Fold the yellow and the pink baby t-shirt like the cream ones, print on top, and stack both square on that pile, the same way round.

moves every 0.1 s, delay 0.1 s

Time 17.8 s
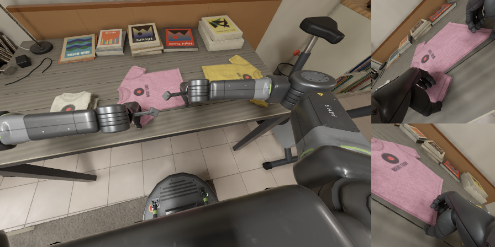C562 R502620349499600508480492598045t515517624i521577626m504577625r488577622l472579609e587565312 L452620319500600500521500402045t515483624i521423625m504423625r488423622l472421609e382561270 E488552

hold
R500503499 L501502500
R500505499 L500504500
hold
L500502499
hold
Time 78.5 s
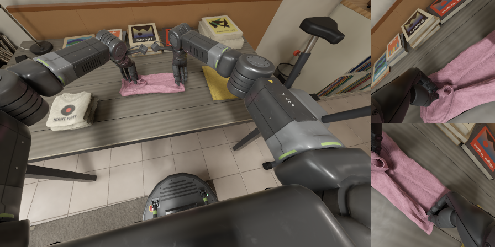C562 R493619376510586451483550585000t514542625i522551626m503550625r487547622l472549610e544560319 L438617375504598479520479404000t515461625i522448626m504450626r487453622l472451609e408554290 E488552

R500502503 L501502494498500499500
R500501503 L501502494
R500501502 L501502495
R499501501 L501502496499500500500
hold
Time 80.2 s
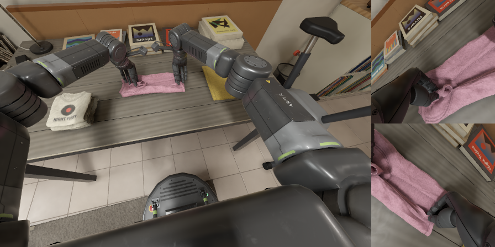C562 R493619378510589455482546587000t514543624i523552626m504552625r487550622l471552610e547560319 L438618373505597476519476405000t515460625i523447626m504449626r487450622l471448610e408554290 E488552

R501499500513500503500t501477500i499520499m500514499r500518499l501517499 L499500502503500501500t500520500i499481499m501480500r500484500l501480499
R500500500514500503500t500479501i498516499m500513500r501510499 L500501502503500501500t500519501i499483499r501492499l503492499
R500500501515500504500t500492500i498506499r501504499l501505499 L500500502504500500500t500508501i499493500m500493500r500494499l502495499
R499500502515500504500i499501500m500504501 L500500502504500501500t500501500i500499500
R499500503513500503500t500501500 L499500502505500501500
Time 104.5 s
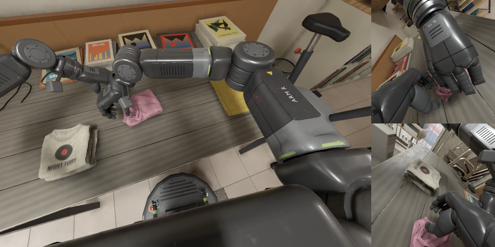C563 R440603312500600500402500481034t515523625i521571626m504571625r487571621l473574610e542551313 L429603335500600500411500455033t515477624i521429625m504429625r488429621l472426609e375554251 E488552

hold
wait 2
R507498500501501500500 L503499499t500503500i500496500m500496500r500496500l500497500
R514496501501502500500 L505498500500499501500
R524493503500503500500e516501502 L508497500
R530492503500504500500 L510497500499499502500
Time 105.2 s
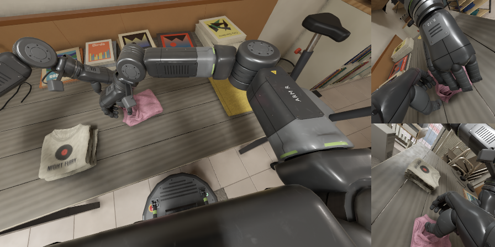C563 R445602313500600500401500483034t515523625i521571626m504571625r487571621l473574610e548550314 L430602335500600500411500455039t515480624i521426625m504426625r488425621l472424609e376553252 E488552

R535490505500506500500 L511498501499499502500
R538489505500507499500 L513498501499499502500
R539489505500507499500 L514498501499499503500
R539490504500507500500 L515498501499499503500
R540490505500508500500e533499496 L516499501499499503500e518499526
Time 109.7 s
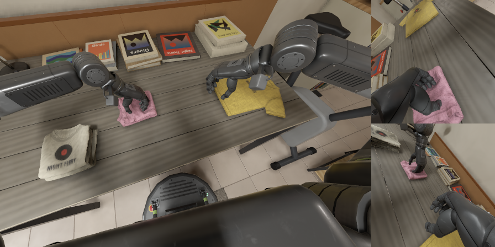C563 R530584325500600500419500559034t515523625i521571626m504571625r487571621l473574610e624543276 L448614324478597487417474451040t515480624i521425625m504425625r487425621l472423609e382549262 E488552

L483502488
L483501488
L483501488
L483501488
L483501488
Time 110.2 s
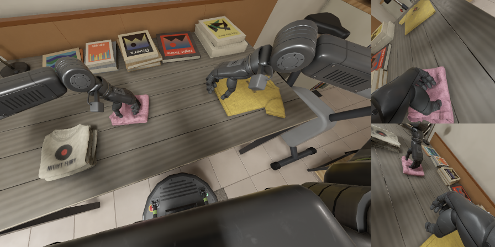C563 R530584325500600500419500559034t515523625i521571626m504571625r487571621l473574610e624543276 L440614319478597487417474451040t515480624i521425625m504425625r487425621l472423609e376550255 E488552

L484501489
L486501490
L489501492
L492501494
hold
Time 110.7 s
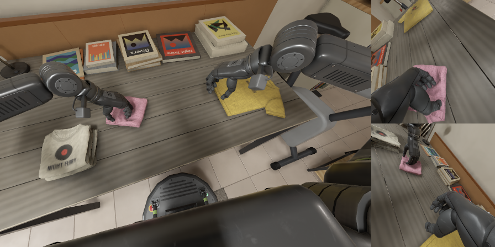C563 R530584325500600500419500559034t515523625i521571626m504571625r487571621l473574610e624543276 L433614315478597487417474451040t515480624i521425625m504425625r487425621l472423609e373550249 E488552

L499500497
hold
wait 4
L499501498
hold
L499502498
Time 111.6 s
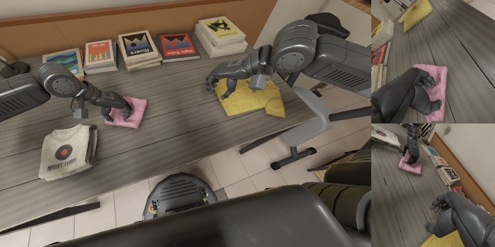C563 R530584325500600500419500559034t515523625i521571626m504571625r487571621l473574610e624543276 L433614315477597487417474451040t515480624i521425625m504425625r487425621l472423609e373550248 E488552

hold
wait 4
Li500501500
L500498498
L500494498500501500500
L501488499500504500500
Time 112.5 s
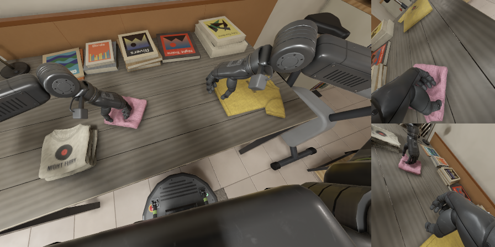C563 R530584325500600500419500559034t515523625i521571626m504571625r487571621l473574610e624543276 L433613315477597487417474451040t515480624i521426625m504425625r488425621l472423609e372550248 E488552

L501485499500506500500
L503484500500509500500e509496517
L505487500500511500500e511497520
L509491503500513500500e514500524
L514494504500516500500e517503528
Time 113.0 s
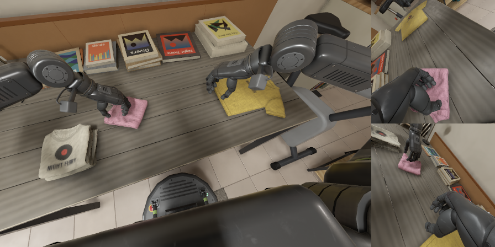C563 R530584325500600500419500559034t515523625i521571626m504571625r487571621l473574610e624543276 L434607316476597491410474465040t515480624i521426625m504425625r487425621l472423609e374547251 E488552

L518496506500517500500
L521497506500518500500
L521499506500517500500
L520502505500517500500
L519504505500516500500
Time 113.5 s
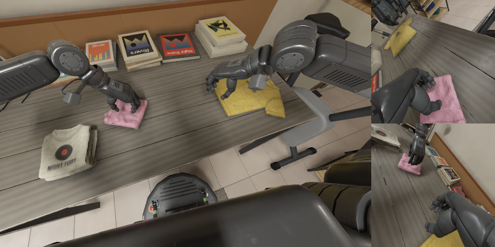C563 R530584325500600500419500559034t515523625i521571626m504571625r487571621l473574610e624543276 L444606320474597498404474494040t515480624i521426625m504425625r487425621l472423609e381548261 E488552

L518506505500514500500
L515506504500512500500
L511506502500509500500
L507504500501505500500
L503503499501502500500
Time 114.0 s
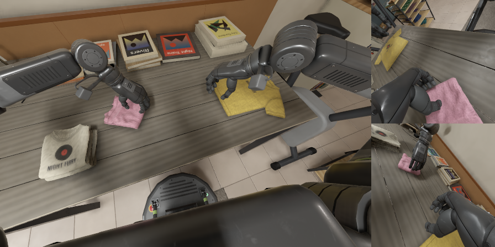C563 R530584325500600500419500559034t515523625i521571626m504571625r487571621l473574610e624543276 L451608322474597503404474512040t515480624i521426625m504425625r487425621l472423609e386550267 E488552

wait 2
L500500498
hold
L500502498500501500500
L501505499
L502510499500502500500
L503512499500502500500e513508513
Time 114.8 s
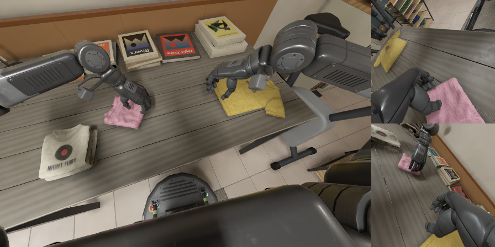C563 R530584325500600500419500559034t515523625i521571626m504571625r487571621l473574610e624543276 L451609323475597504404474513040t515480624i521426625m504425625r488425621l472423609e387551268 E488552

L502514499
L501515499500501500500
L500515498
L500514498
L500511498
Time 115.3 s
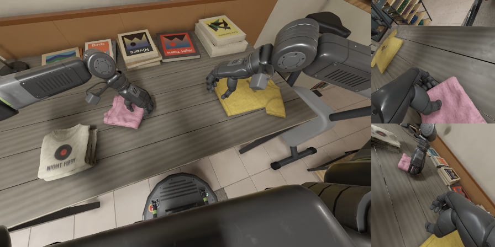C563 R530583324500600500419500559034t515523625i521571626m504571625r487571621l473574610e624543276 L452616322475597504405474516040t515480624i521426625m504425625r488425621l472423609e388553269 E488552

L500508498
hold
L500502498
hold
hold
hold
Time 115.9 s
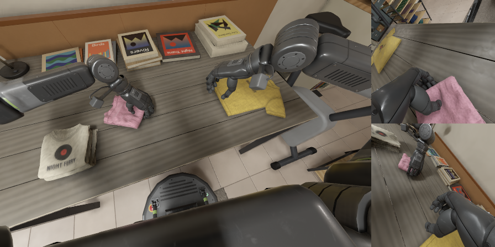C563 R530584324500600500419500559034t515523625i521571626m504571625r487571621l473574610e624543276 L452619322475597504405474516040t515480624i521426625m504425625r487425621l472423609e388554269 E488552

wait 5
L499500499501500502500t500496500i500504500m500503500r500504500l500504500
L498501499501500504500t500495500i500505500m500504500r500505500l500505500
L497501498501500505500t500495500m500504500l500505500
L497501498501500505500t500496500i500505500m500504500r500505500l500505500
L497500499501500505500t500496500i500505500m500504500r500504500l500505500
L497501499501500504500t500496500i500505500m500504500r500504500l500505500
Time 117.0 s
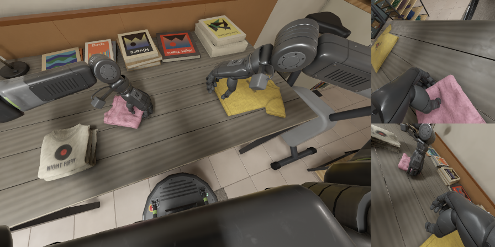C563 R530584324500600500419500559034t515523625i521571626m504571625r487571621l473574610e624543276 L451619323469595505406469515029t515475624i521432625m504430625r488430621l472429609e389553270 E488552

L497501499501500504500t500496500i500505500m500504500r500504500l500505500
L497502498501500505500t499496500i500505500m500504500r500504500l500505500
L498501498500500505500t499496500i500505500m500504500r500504500l500505500
L498502498500500505500t500496500i500505500m500504500r500505500l501505500
L498502499501500504500t500495500i500505500m500504500l501505500
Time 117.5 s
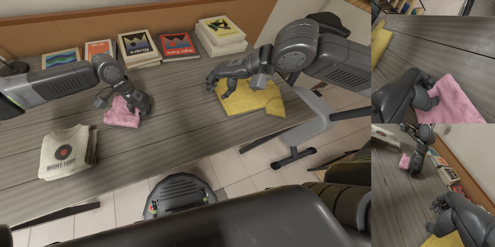C563 R530584324500600500419500559034t515523625i521571626m504571625r487571621l473574610e624543276 L449619323461592506409461515015t515469625i521440626m504437625r488437621l472438609e391551271 E488552

L497502499501500504500t500495500i500506500m500504500r500505500l500505500
L497501499501500505500t500495500i500506500m500504500r500505500l500505500
L497502498501500505500t500494499i500506499m500505500r500505500l500505500
Lt500493499i500507499m500505500r500505500l500505500
Li500507498m500505500r500505500l500505500
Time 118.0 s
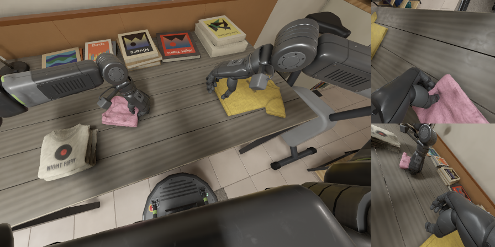C563 R530584324500600500419500559034t515523625i521571626m504571625r487571621l473574610e624543276 L448619323455589508412454514005t515464625i521446626m504442625r487444622l472445609e392550272 E488552

Lt500496499m500505500r500505500l500504500
Lt500498499i500503499m500506500r500505500
Lm500506499r500505500
Lm500506499r500503500
Lt502482495i499508497m500504498
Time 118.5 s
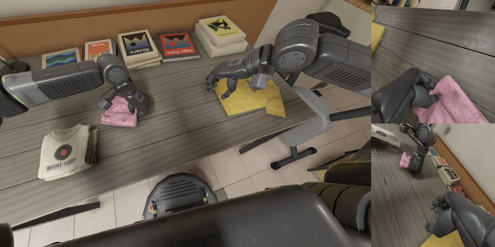C563 R530584324500600500419500559034t515523625i521571626m504571625r487571621l473574610e624543276 L448620323454589508413454514002t515466625i522449626m504449626r487452622l472451609e392550272 E488552

Lt504468487i498515493m501506495
Lt505459480i497521490m501509494
hold
hold
Lm501511494
Lt505462480
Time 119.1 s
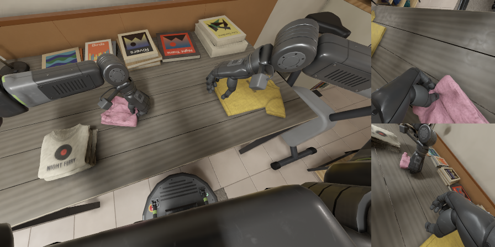C563 R530584324500600500419500559034t515523625i521571626m504571625r487571621l473574610e624543276 L448620323454589508413454514000t515462625i522448626m504449626r487453622l472451609e392550272 E488552

L499499499
L499495499e509500507
L498490498
L497485498500500499500
L496481498500500497500
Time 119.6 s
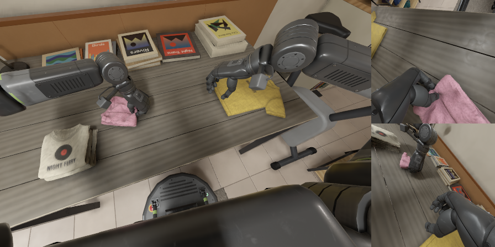C563 R530584325500600500419500559034t515523625i521571626m504571625r487571621l473574610e624543276 L447617323454589508413454514000t516462625i522448626m507448626r487453622l472451609e391548272 E488552

L495478499499500496500
L494477499499500496500
L494477499499500496500
L493477499500500496500
L492477499499499495500
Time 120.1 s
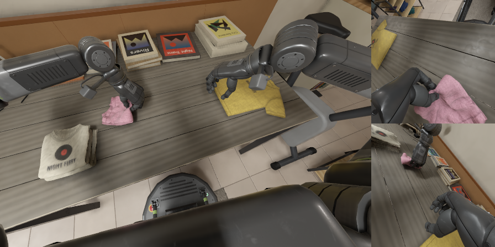C563 R530584325500600500419500559034t515523625i521571626m504571625r487571621l473574610e624543276 L445606324460592507410460515000t516462625i522448626m507448626r487453622l472451609e388545269 E488552

L491478500499499495500
L490478500499499494500e503497503
L490478500499499494500
L489477499499498493500
L489478499499498493500
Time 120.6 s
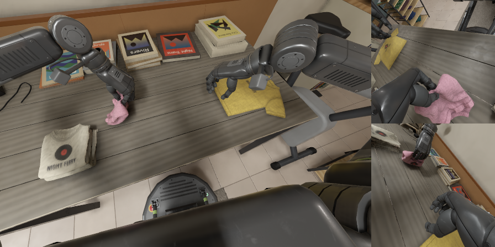C563 R530584325500600500419500559034t515523625i521571626m504571625r487571621l473574610e624543276 L441595324470595505406469514000t516462625i522448626m507448626r487453622l472451609e384541264 E488552

L489478499499497493500
L490478499499497493500
L491478499499497493500
L491478498500496494500
L491478498500495494500
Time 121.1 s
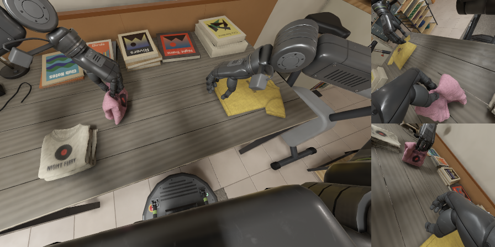C563 R530584325500600500419500559034t515523625i521571626m504571625r487571621l473574610e624543276 L436584325481598502402481510000t516462625i522448626m507448626r487453622l472451609e381540260 E488552

L491479498500494493500e504498505
L492480498500494493500
L494483498500494495500
L496487498500496496500
L498492498500497498500
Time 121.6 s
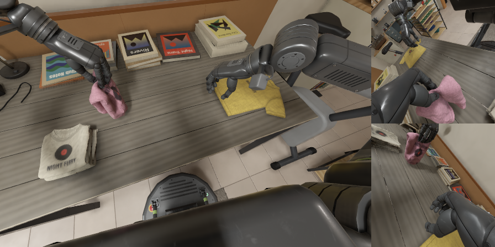C563 R530584325500600500419500559034t515523625i521571626m504571625r487571621l473574610e624543276 L433574324491600501400491501000t516462625i522448626m507448626r487453622l472451609e378538256 E488552

L498497499500499499500
hold
hold
L501500498
hold
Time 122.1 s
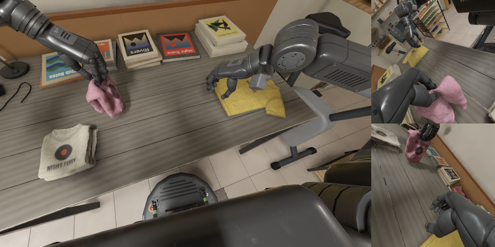C563 R530584325500600500419500559034t515523625i521571626m504571625r487571621l473574610e624543276 L432572324493600500400493499000t516462625i522448626m507448626r487453622l472451609e378538256 E488552

hold
hold
hold
hold
hold
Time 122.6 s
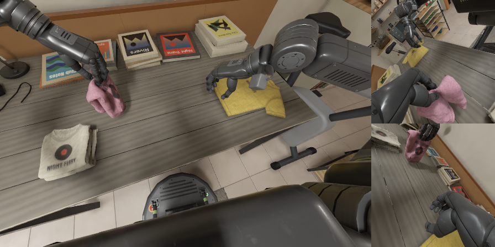C563 R530584325500600500419500559034t515523625i521571626m504571625r487571621l473574610e624543276 L433572324493600500400493499000t516462625i522448626m507448626r487453622l472451609e378538256 E488552

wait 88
L500500500500497499500
L500500502500494499500
L501500504500489499500
L501500506500487499500
L501500508501485499500
L501500509501483499500
